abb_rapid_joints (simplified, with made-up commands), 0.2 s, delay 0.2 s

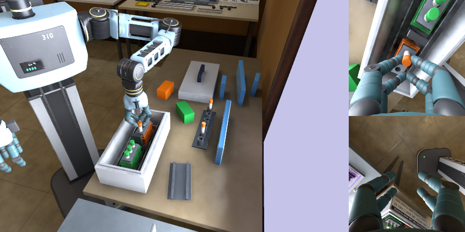R joints 84 64 -81 131 91 -95 -109, 362 -201 190, 0 0 -100, -100 6 0, 41, tips 19 -29 131, 19 29 131, -19 29 131, -19 -29 131. L joints 74 62 -83 127 -101 90 -48, 377 204 124, 0 2 -100, -39 -92 -2, 10, tips 18 13 130, 19 -13 131, -19 -7 128, -19 5 127. Torso joints 707. Base. Camera 984 -86 735, -60 45 -66, 60 80 0
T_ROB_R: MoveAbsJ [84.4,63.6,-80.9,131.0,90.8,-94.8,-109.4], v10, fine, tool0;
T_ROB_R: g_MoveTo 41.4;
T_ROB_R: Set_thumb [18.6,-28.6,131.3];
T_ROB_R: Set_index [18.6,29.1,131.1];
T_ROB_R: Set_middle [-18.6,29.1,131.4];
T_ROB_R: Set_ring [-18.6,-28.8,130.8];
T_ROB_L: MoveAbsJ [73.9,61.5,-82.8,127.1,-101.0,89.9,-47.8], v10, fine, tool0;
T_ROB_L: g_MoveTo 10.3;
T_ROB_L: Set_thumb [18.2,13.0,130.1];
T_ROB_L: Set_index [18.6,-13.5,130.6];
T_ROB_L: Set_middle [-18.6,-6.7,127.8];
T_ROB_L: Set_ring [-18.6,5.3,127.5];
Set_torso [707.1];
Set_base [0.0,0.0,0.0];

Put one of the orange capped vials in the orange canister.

T_ROB_R: Set_index [18.6,29.1,131.2];
T_ROB_R: Set_middle [-18.6,29.0,131.4];
T_ROB_R: Set_ring [-18.6,-28.7,130.9];
T_ROB_L: MoveAbsJ [72.2,61.3,-84.1,126.7,-103.4,88.1,-47.8], v40, fine, tool0;
T_ROB_L: g_MoveTo 0.0;
T_ROB_L: Set_thumb [18.2,3.5,126.1];
T_ROB_L: Set_index [18.6,2.2,123.6];
T_ROB_L: Set_middle [-18.6,0.6,124.0];
T_ROB_L: Set_ring [-18.6,-2.1,124.0];
Set_base [0.1,0.1,0.0];
